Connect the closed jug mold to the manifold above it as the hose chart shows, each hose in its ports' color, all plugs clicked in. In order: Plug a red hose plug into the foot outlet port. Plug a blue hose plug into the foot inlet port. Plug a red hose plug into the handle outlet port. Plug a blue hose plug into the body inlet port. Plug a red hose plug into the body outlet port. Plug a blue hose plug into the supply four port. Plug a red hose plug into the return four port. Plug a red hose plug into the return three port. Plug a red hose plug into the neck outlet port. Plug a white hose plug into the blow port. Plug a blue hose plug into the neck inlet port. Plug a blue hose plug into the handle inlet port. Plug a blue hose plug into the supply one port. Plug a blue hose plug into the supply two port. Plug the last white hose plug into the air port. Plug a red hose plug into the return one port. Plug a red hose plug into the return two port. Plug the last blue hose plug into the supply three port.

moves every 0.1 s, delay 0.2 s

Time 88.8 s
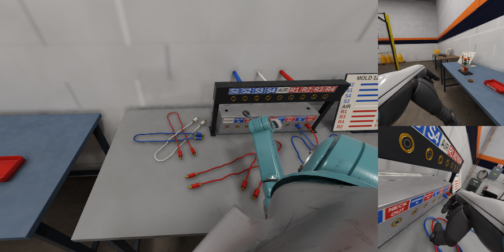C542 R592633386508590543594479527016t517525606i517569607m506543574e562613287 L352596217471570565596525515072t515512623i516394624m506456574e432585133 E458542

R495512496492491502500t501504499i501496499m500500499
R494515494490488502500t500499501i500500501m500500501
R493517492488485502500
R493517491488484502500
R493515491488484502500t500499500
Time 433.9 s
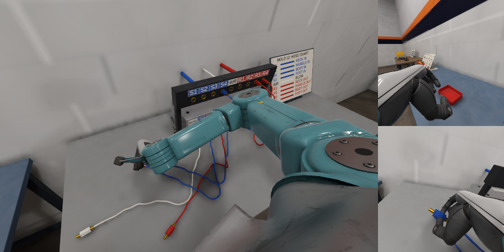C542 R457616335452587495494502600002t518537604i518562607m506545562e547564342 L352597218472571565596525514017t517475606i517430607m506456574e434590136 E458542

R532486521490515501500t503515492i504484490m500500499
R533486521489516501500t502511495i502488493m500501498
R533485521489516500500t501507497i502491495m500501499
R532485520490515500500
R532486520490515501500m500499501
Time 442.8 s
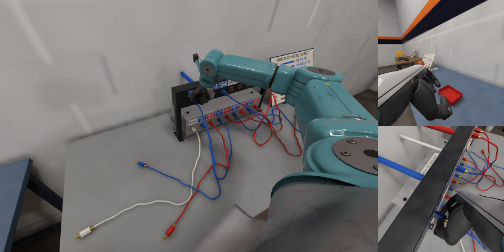C542 R506600399434575512573558537004t515536606i517565609m506545563e575549338 L352597218472571565596525514017t517475606i517430607m506456574e434590136 E458542

R506496486t500491502i499505499m500499506
R511490478t501492501m500498507
R515484472t502495500i500500499m500499507
R517479468m500500506
R517477468t501499499i500498500
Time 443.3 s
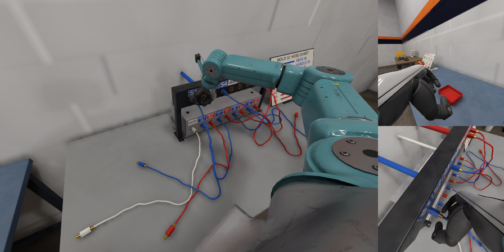C542 R509597392434575512573558537015t516527607i517571608m506543569e583546334 L352597218472571565596525514017t517475606i517430607m506456574e434590136 E458542

R513482474
R508488484
R503494493m500500501
R501498498
hold
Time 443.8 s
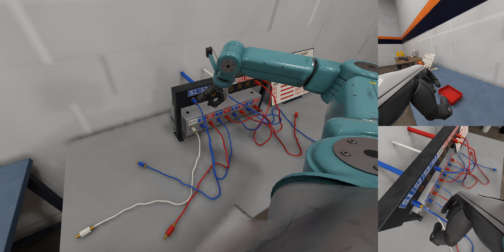C542 R516588379434574512573558537016t517525606i517569608m506543574e592542329 L352597218472571565596525514017t517475606i517430607m506456574e434590136 E458542

hold
R497501501501499499500t500501500i500498499
R492503502502497498500t500505499i501495498m500500498
R485506504504494497500t500502499i500498499m500500499
R478509505507491496500t501506498i501495498m500500498
R472512506509488495500t500498501i500502501m500500501
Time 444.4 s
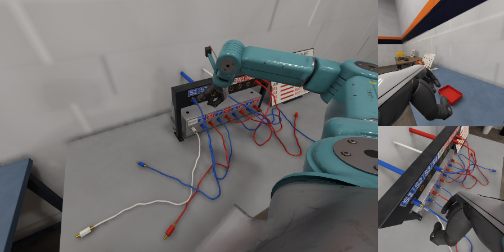C542 R514588379436576512573556540012t517528606i518566607m506543573e589544331 L352597218472571565596525514017t517475606i517430607m506456574e434590136 E458542

R468514505510487494500e477507514
R464515504510487494500
R462516502511487495500
R461519499511486495500
R460520497511487495500
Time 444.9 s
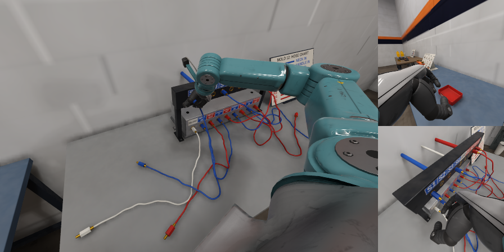C542 R497596382441580510566540564014t517526606i518568607m506543574e576548338 L352597218472571565596525514017t517475606i517430607m506456574e434590136 E458542

R458521494511487496500
R457523490511487497500
R458524486511489497500e467514505
R460525482510491497500
R463526479510492497500
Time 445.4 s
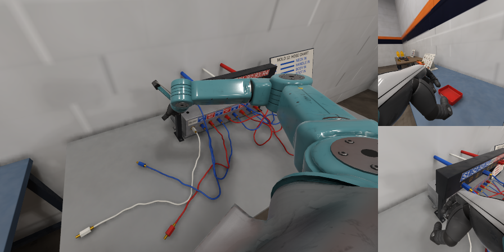C542 R475607379445583513550520584014t517526607i518568607m506543574e559557343 L352597218472571565596525514017t517475606i517430607m506456574e434590136 E458542

R466529475509493497500
R472530471508496496500
R477531468507498495500e465520493
R484532467506500494500e466519491
R489533467504502493500
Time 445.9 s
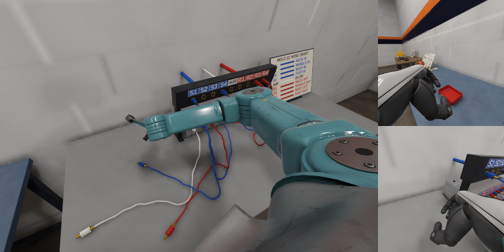C542 R457623367449584520540503592014t517526607i518568607m506543574e540568341 L352597218472571565596525514017t517475606i517430607m506456574e434590136 E458542

R494534472502503493500
R497534480501502494500
R497531490501501496500
R497527497e488511490
R497519500
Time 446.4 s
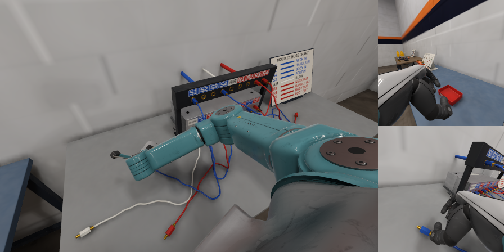C542 R453642353460588526542492590014t517526607i518568607m506543574e527578334 L352597218472571565596525514017t517475606i517430607m506456574e434590136 E458542

R498512501
hold
hold
hold
hold
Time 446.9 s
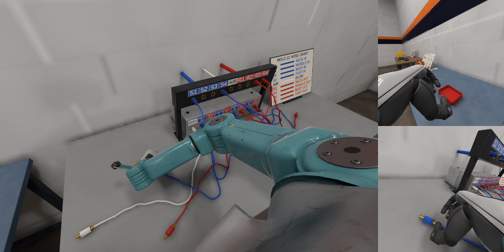C542 R452648353460588526542492590014t517526607i518568607m506543574e525581332 L352597218472571565596525514017t517475606i517430607m506456574e434590136 E458542

R498504502500501500500
R495508504
R492513506
R490517508500500499500
R492518507
R494516504
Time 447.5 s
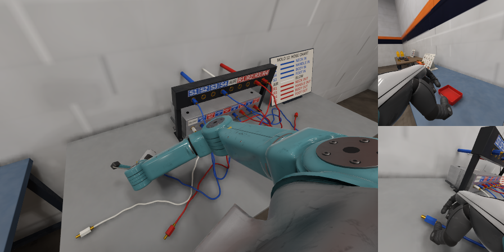C542 R450652355461588526543492590014t517526607i518568607m506543574e522583329 L352597218472571565596525514017t517475606i517430607m506456574e434590136 E458542

R496511502
R498507502
hold
hold
Rt500503500i500498500
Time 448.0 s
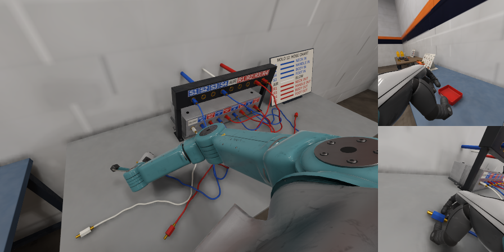C542 R447658357462588527543492590014t517526606i518568607m506543574e519585326 L352597218472571565596525514017t517475606i517430607m506456574e434590136 E458542

Rt500505500i500495500
R500501500
Ri500495500
Ri500495500
Ri500500501
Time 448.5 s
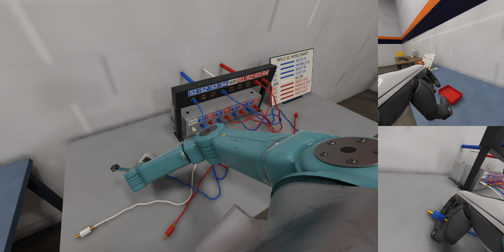C542 R447658357462588526543492590007t517531606i518563608m506543574e519585326 L352597218472571565596525514017t517475606i517430607m506456574e434590136 E458542

Rt501506497i502492496m500500499
Rt502516492i504484490m500500497
Rt503522486i505478484
Rt503521487i505481487m500500497
Rt502520490i504481489m500500497
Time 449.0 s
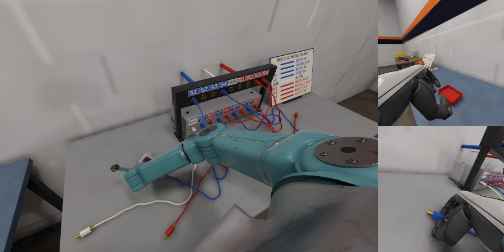C542 R447658357462588526543492590004t518533605i518560607m506543572e519585326 L352597218472571565596525514017t517475606i517430607m506456574e434590136 E458542

Rt501515493i503484492m500500497
R500501500t501511495i502487494m500500497
Rt502514493i503484491m500500497
R500499500t502517491i504482489m500500497
R500495500t503519489i505480487m500500497
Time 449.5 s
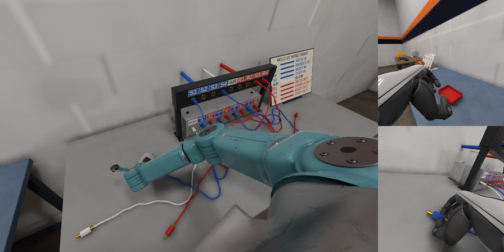C542 R447658357462588527543492590003t518534606i518560607m507543567e518585326 L352597218472571565596525514017t517475606i517430607m506456574e434590136 E458542

R500488500t503521487i505478485e501492507
R500480499t502518490i504481488m500501498
R501470497t501514493i503485491m500501498
R502462496t501510495i502488493m500501498
R503455495m500501499e508481515
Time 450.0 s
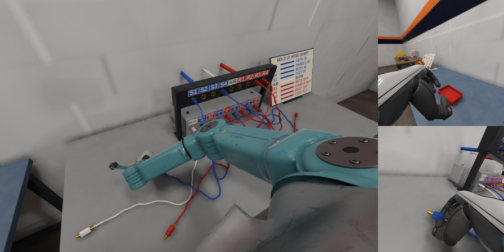C542 R447652356462588526543492590003t518534606i518560608m507544563e521581330 L352597218472571565596525514017t517475606i517430607m506456574e434590136 E458542

R505452494499501500500t502514492i502485491e508478515
R509453495498502500500t502516491i504484490e511479514
R514457498497503501500t502519489i503481487e515481513
R522463503496504501500t503521487i502480485m500500501e522483513
R529468508495505502500t503523485i505478483e528484513
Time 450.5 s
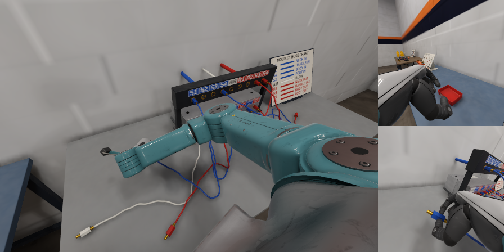C542 R451628354461589526545494589004t518533606i519559608m507545562e527571338 L352597218472571565596525514017t517475606i517430607m506456574e434590136 E458542

R537474512493507502500i505478484
R543478515491509503500
R546481516490510503500
R547482517490510503500
R546482517490509503500e547479500
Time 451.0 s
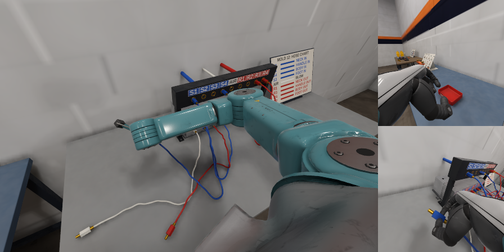C542 R472611359460589519557509582003t518534606i518560608m507545563e547563342 L352596218472571565596525514017t517475606i517430607m506456574e434590136 E458542

R546482517490509503500
R547482517490510503500t502520488i505479485
R547482517490510503500t502516491i504482488m500500499
R547482517490510503500t501512493i503485490m500501498
R547482517491510503500t501509496i503489493
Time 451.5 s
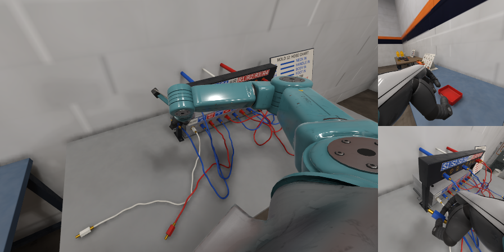C542 R494603367457589511568525569003t518534606i518560608m507545563e572553339 L352597218472571565596525514017t517475606i517430607m506456574e434590136 E458542

R547482517491509504500m500500499
R546482518490509504500m500499501
R542486519491509503500
R536491520492508502500
R526498521494506501500
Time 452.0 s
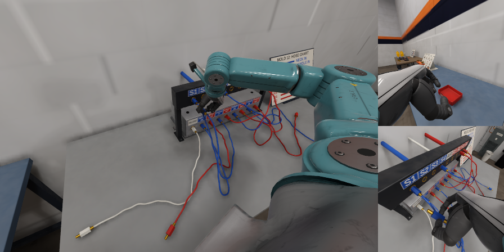C542 R521593377451587503577542549004t518533607i521559608m507545562e590544330 L352596218472571565596525514017t517475606i517430607m506456574e434590136 E458542

R515505523496504501500
R504512524497503501500
R496516523
R493516518t502513493i500487491m500500501
R494514513t502515491i500484489
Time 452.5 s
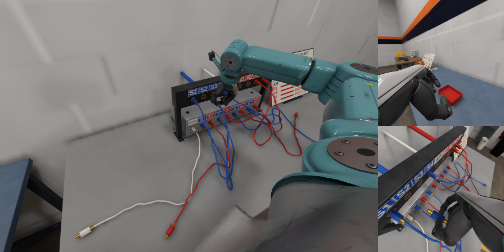C542 R528595387449586499579547539004t518533607i521559608m507545562e588545331 L352597218472571565596525514017t517475606i517430607m506456574e434590136 E458542

R496509509t502515492i500485490
R497505505t502511494i499488492m500500499
R499502502t501510495i500489493
R500501501t501510495
hold
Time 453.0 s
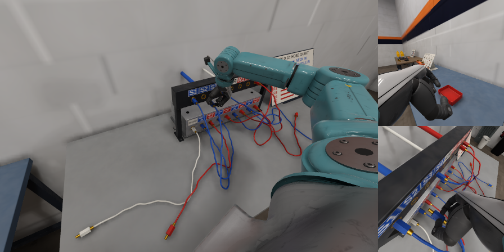C542 R526601393449586499579547540004t519533606i520559608m507545562e584548334 L352596218472571565596525514017t517475606i517430607m506456574e434590136 E458542

hold
hold
R498500503499500500500
R496499506498499499500
R494499512497497498500e484500509
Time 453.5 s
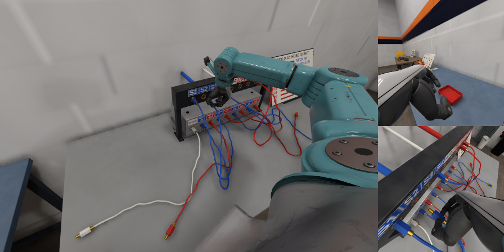C542 R525601393449586499579547539004t519533606i518559608m507545562e584548334 L352596218472571565596525514017t517475606i517430607m506456574e434590136 E458542

R493500516496496498500
R492500514496497498500
R494500510
R497499506499499499500
R499500503
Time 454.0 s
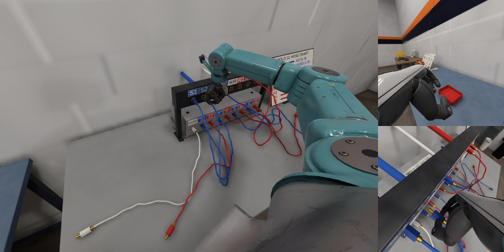C542 R522601399452587492579547540004t519533606i518559608m507545562e575549339 L352597218472571565596525514017t517475606i517430607m506456574e434590136 E458542

hold
hold
hold
R498499501
R497498502
R497498503
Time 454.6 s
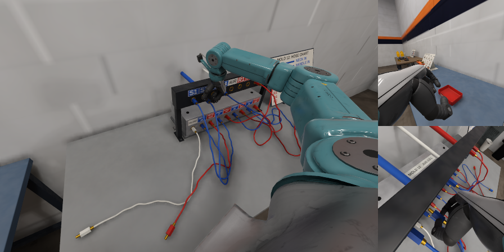C542 R522601400452588491579547540004t519533606i518559608m507545562e573549339 L352597218472571565596525514017t517475606i517430607m506456574e434590136 E458542

R498499504
R499499503
R499499502
R499500502
R499501502
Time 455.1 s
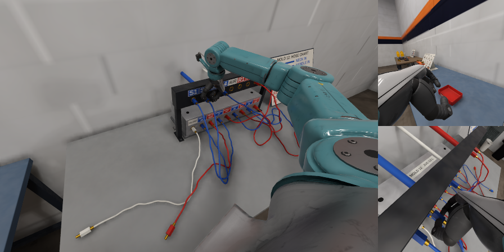C542 R521600402452588491579547540004t519533606i518559608m507545562e571549340 L352597218472571565596525514017t517475606i517430607m506456574e434590136 E458542

R499501502t500512494i503487492m500500501
R499500502t501515492i504485490
Rt501517491i504482488
Rt502519489i504480486
Rt502522487i505479484
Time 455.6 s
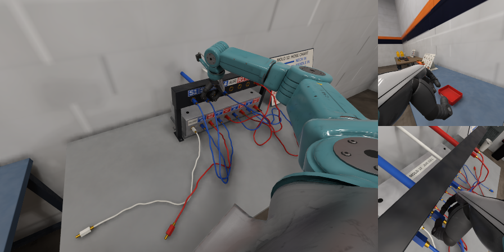C542 R521600402452588491579547540004t518533606i518560608m507545563e571549340 L352597218472571565596525514017t517475606i517430607m506456574e434590136 E458542

Rt502523486i505478483
hold
hold
R497500503502501501500
R495499505503502502500
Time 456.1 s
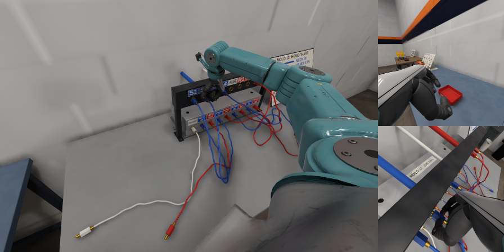C542 R521600402453588491579547540004t518533606i518560608m507545563e571549340 L352597218472571565596525514017t517475606i517430607m506456574e434590136 E458542

R495498507503503502500
R495499506503502502500
R495498505
hold
R496498504501500501500
